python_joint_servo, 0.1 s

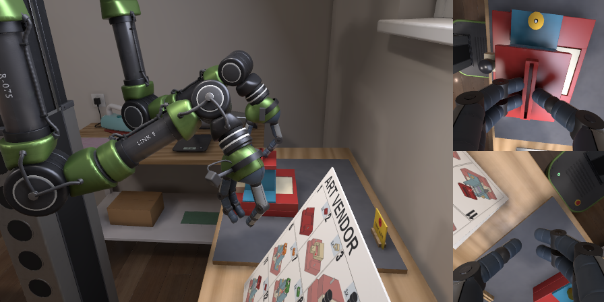R joints -19 -8 124 -31 -90 -133, 431 -159 126, -1 1 -100, -82 57 1, 16, tips 0 -17 145, 12 15 147, -12 16 147. L joints -19 -3 123 -10 -84 -163, 460 108 152, -5 -2 -100, 100 0 -5, 9, tips 0 13 143, 12 -13 146, -12 -13 146. Torso joints 730. Base. Camera 481 -717 506, -13 91 -39, 99 12 -5
right.servo_j([-0.334, -0.139, 2.161, -0.543, -1.570, -2.323])
right.gripper.move(0.016)
right.move_thumb(0.000, -0.017, 0.145)
right.move_index(0.012, 0.015, 0.147)
right.move_middle(-0.012, 0.016, 0.147)
left.servo_j([-0.325, -0.044, 2.152, -0.175, -1.475, -2.852])
left.gripper.move(0.009)
left.move_thumb(0.000, 0.013, 0.143)
left.move_index(0.012, -0.013, 0.146)
left.move_middle(-0.012, -0.013, 0.146)
torso.move(0.730)
base.move(0.000, 0.000, 0.000)

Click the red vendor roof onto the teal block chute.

right.servo_j([-0.334, -0.139, 2.160, -0.543, -1.569, -2.322])
right.move_thumb(0.000, -0.018, 0.145)
right.move_index(0.012, 0.016, 0.147)
left.servo_j([-0.321, -0.041, 2.157, -0.173, -1.480, -2.855])
left.gripper.move(0.000)
left.move_thumb(0.000, 0.007, 0.142)
left.move_index(0.012, -0.007, 0.144)
left.move_middle(-0.012, -0.008, 0.144)
